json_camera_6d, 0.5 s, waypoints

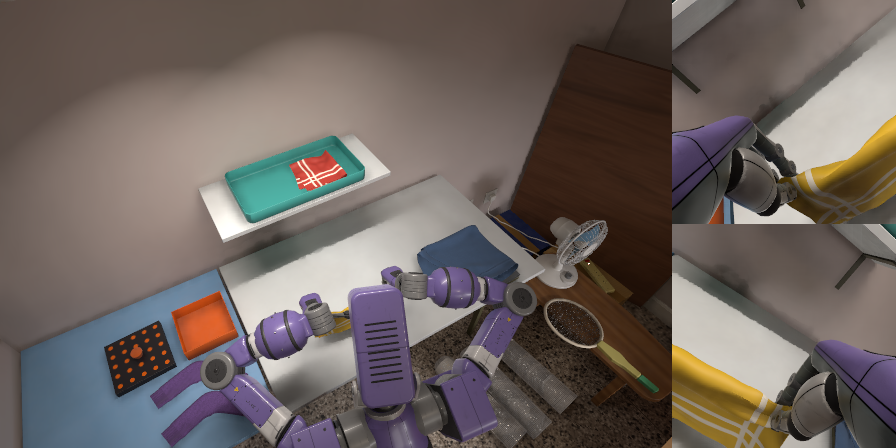R 172 221 1363, 1 62 78, -35 -73 58, 0, tips 15 39 125, 20 52 126, 4 52 126, -13 47 121. L -63 292 1310, 1 62 78, 35 73 -59, 0, tips 17 -44 123, 27 -54 126, 4 -52 124, -12 -48 122. Base. Camera 1329, -3 -67 -74
{"right": {"position": [0.172, 0.221, 1.363], "rotation": [-0.937, 0.280, -0.210, -0.350, -0.732, 0.585], "gripper": 0.000, "thumb": [0.015, 0.039, 0.125], "index": [0.020, 0.052, 0.126], "middle": [0.004, 0.052, 0.126], "ring": [-0.013, 0.047, 0.121]}, "left": {"position": [-0.063, 0.292, 1.310], "rotation": [0.938, -0.275, 0.213, 0.348, 0.731, -0.587], "gripper": 0.000, "thumb": [0.017, -0.044, 0.123], "index": [0.027, -0.054, 0.126], "middle": [0.004, -0.052, 0.124], "ring": [-0.012, -0.048, 0.122]}, "base": [0.000, 0.000, 0.000]}

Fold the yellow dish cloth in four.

{"right": {"position": [0.172, 0.221, 1.363], "rotation": [-0.937, 0.279, -0.210, -0.349, -0.732, 0.585], "gripper": 0.001, "thumb": [0.019, 0.071, 0.109], "index": [0.019, 0.031, 0.117], "middle": [0.005, 0.042, 0.121], "ring": [-0.013, 0.047, 0.121]}, "left": {"position": [-0.063, 0.292, 1.310], "rotation": [0.938, -0.275, 0.213, 0.348, 0.731, -0.587], "gripper": 0.000, "thumb": [0.019, -0.068, 0.110], "index": [0.019, -0.036, 0.117], "middle": [0.004, -0.045, 0.121], "ring": [-0.012, -0.048, 0.122]}, "base": [0.000, 0.000, 0.000]}
